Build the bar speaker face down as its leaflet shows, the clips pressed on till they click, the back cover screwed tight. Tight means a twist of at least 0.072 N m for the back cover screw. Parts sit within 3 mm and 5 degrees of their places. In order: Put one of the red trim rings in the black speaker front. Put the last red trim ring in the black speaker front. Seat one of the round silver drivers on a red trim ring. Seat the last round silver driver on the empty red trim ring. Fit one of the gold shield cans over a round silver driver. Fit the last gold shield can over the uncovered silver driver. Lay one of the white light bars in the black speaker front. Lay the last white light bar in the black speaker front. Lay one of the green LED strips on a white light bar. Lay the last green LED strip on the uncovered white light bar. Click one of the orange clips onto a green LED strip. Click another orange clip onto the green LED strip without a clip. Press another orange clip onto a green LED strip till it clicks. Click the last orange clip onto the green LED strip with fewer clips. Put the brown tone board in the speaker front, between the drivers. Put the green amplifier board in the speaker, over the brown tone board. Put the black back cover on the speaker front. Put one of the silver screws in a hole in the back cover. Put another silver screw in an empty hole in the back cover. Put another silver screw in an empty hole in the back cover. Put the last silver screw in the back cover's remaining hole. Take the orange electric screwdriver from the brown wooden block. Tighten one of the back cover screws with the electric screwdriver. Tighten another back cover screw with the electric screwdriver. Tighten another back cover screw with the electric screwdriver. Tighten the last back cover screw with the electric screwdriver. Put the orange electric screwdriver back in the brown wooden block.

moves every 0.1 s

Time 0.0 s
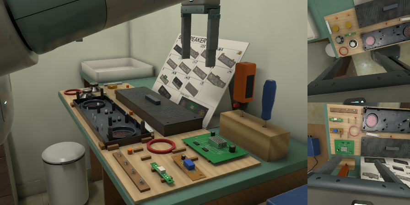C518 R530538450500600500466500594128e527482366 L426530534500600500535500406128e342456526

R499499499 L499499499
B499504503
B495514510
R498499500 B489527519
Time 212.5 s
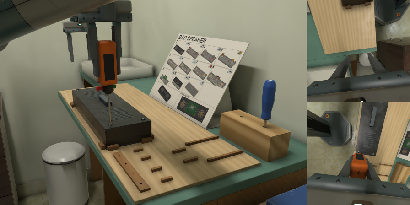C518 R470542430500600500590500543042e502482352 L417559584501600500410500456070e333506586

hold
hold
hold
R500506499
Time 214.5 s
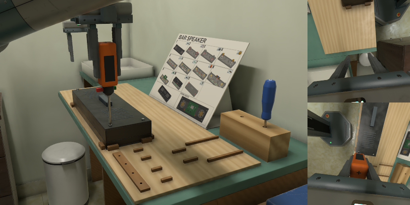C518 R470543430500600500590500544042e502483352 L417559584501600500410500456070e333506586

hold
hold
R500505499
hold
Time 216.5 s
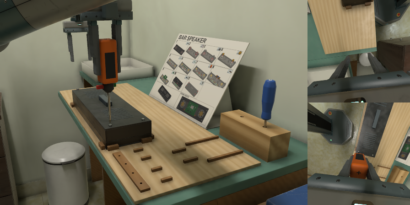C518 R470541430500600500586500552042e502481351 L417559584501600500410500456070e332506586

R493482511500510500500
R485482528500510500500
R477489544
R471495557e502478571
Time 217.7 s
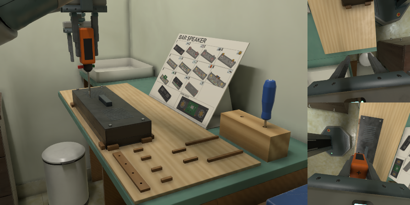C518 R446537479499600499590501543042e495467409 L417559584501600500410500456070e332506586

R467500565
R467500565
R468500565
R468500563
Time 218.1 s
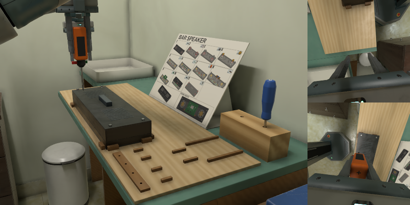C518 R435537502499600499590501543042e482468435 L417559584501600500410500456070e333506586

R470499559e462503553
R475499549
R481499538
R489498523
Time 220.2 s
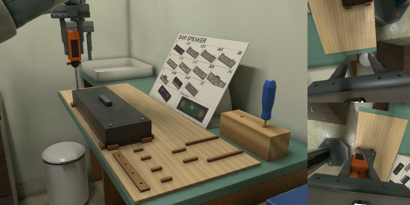C518 R426542520500600501590499543042e473471449 L417559584501600500410500456070e333506586

hold
hold
R500506499
hold
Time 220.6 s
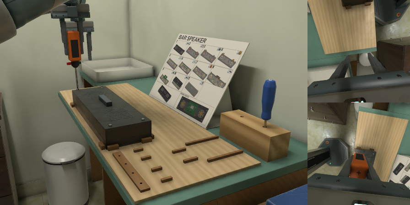C518 R426542520500600501590499543042e473471449 L417559584501600500410500456070e333506586

hold
hold
hold
hold
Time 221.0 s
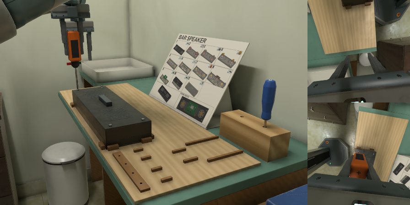C518 R426542520500600501590499543042e473471449 L417559584501600500410500456070e333506586

hold
R500505499
hold
R500505499
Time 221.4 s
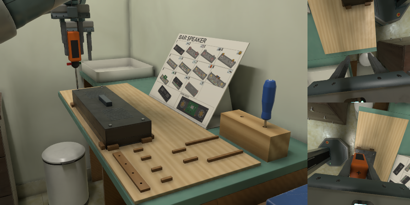C518 R426542520500600501590499543042e473471449 L417559584501600500410500456070e333506586

hold
R500505499
hold
hold
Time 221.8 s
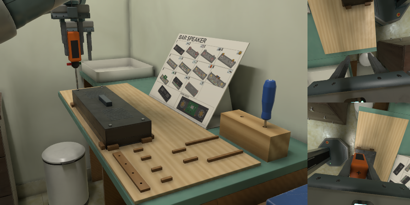C518 R426543520500600501590499543042e473471449 L417559584501600500410500456070e333506586

R500505499
hold
hold
hold
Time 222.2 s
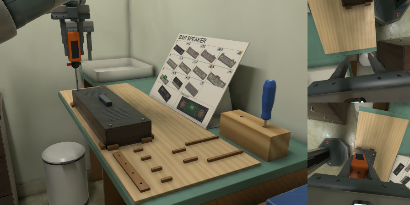C518 R426543520500600501590499543042e473471449 L417559584501600500410500456070e333506586

hold
hold
hold
R500505499
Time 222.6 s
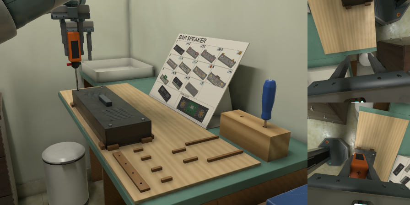C518 R426543520500600501590499544042e473471449 L417559584501600500410500456070e333506586

hold
hold
hold
hold
R500502499
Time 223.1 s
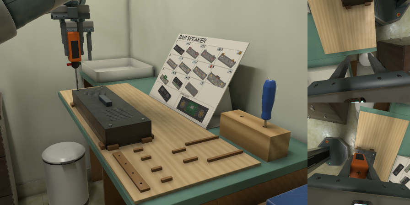C518 R426543520500600501589499545042e473471449 L417559584501600500410500456070e333506586

R500500499500501500500
R500499499500498500500
R500498499500494500500
R500495499500493500500
R500491498501493500500
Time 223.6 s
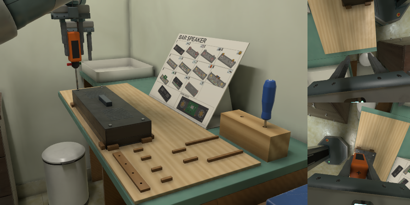C518 R426543520500600500587500549042e473472449 L417559584501600500410500456070e333506586

hold
hold
hold
hold
hold
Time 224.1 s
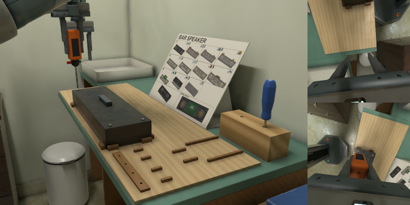C518 R426541520500600501586499552042e473471448 L417559584501600500410500456070e333506586

R503490501500505500500
R509483503500510500500
R523483510500510500500
R537490516
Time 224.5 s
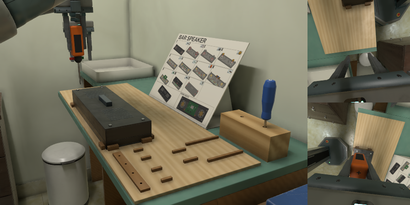C518 R430537522500600501590499545042e473469448 L417559584501600500410501456070e333506586

R546496520
R548500521
R541501518
R532500513
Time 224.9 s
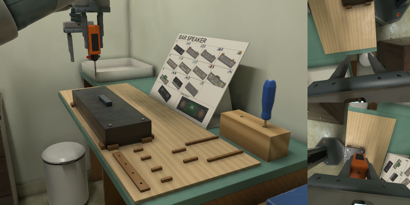C518 R445538529500600500590500543042e475473448 L417559584501600500410500456070e333506586

R519500507
R509499503
hold
hold
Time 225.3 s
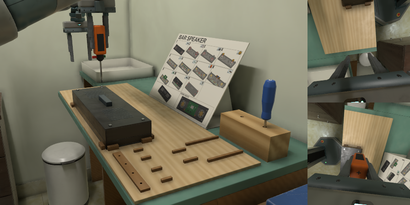C518 R448538530500600501590499543042e475474449 L417559584501600500410500456070e332506586

hold
R499502498
R499506498
R499509498500500501500
R499510498
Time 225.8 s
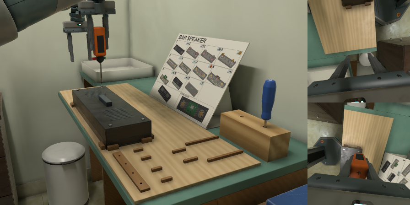C518 R448540530500600501590500543042e475475449 L417559584501600500410500456070e333506586

R500510498
R500510498
hold
R499506499
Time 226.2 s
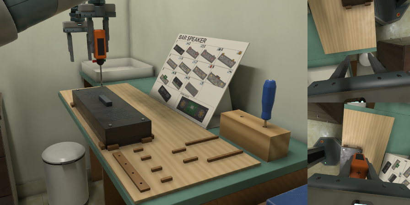C518 R448542530500600501590500543042e476477449 L417559584501600500410501456070e333506586

hold
hold
R500506499
hold
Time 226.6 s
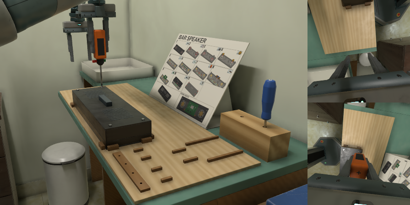C518 R448542530500600501590500543042e476477449 L417559584501600500410500456070e333506586

hold
hold
hold
hold
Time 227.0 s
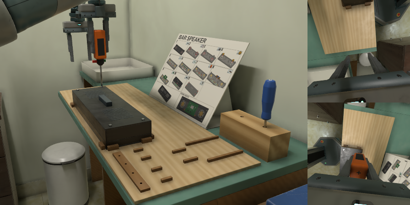C518 R448542530500600501590500543042e476477449 L417559584501600500410500456070e333506586

hold
R499506499
hold
hold
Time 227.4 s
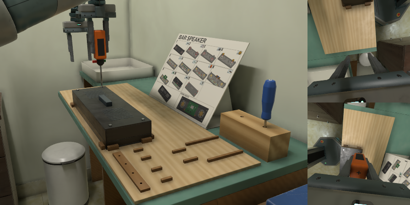C518 R448542530500600501590500543042e476477449 L417559584501600500410500456070e333506586

hold
hold
hold
hold
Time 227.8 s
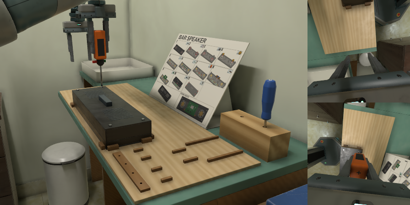C518 R448542530500600500590500543042e476477449 L417559584501600500410500456070e333506586

hold
hold
R500505498
hold
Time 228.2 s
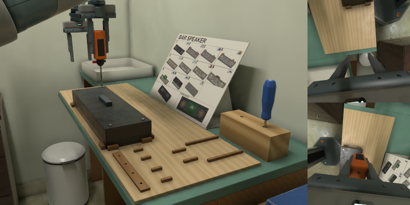C518 R448543530500600500590500543042e476477449 L417559584501600500410500456070e333506586

hold
R499505499
hold
hold
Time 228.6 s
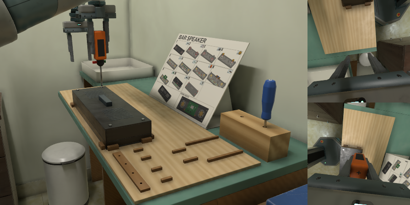C518 R448543530500600501590500544042e476477449 L417559584501600500410500456070e333506586

hold
hold
hold
hold
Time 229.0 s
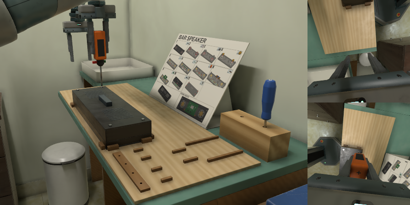C518 R448543530500600501590500544042e476477449 L417559584501600500410500456070e333506586

R500505498
hold
hold
hold
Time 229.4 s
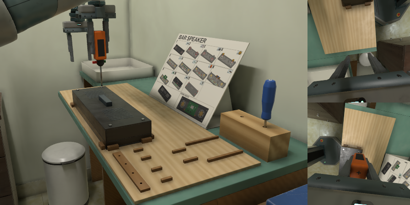C518 R448543530500600501589500545042e476477449 L417559584501600500410501456070e333506586

R500502499
R500500499
R500499499500498500500
R499498499500495500500
R499495499500493500500
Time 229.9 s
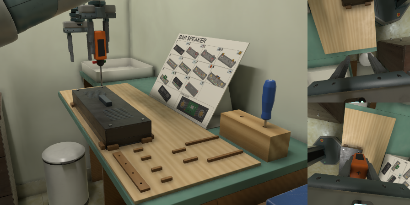C518 R448543531500600500589500547042e476477449 L417559584501600500410500456070e333506586

R499491498
R499491498501496500500
hold
R500496498
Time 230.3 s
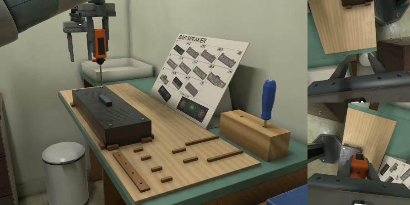C518 R448541530500600501586500551042e476477449 L417559584501600500410500456070e333506586

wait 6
R500498498
hold
hold
R503486495500505500500
